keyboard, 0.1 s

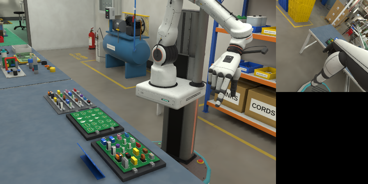R 387 430 1120, 0 100 0, -64 0 -77, 97, tips 21 -16 175, 22 143 178, 9 62 105, -14 57 94, -31 55 85. Base. Camera 605, 1 35 94, 100 -3 0

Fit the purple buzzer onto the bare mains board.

> f8
